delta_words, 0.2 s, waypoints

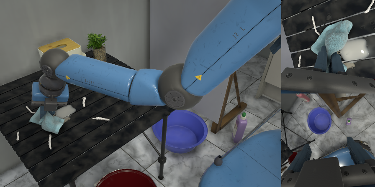R 417 420 806, -26 93 27, 96 22 20, 94. L -293 539 599, -36 91 18, 90 30 31, 13. Camera 984, 0 61 79, 100 0 0

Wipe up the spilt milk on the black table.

R right 0 L right 14 down 3 near 6 tipaway 0 close 6
